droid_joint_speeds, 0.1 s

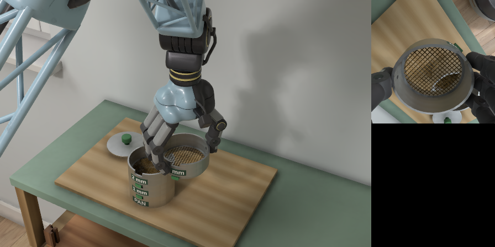R joints 25 34 39 109 -29 46 -122, 676 56 179, 1 0 -100, -88 48 0, 98, tips 0 -62 176, 30 52 178, 0 60 178, -30 53 178. Torso joints 549. Camera 69 -453 826, 62 52 -59, 65 -76 2

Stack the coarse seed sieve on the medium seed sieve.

[-0.39, -0.01, -0.10, 0.00, 0.06, -0.06, 0.68, 0.45, 0.000, 0.000, 0.000, 0.000, 0.000, 0.000, 0.000, 0.000, 0.000, 0.000, 0.000, 0.000, -0.001]
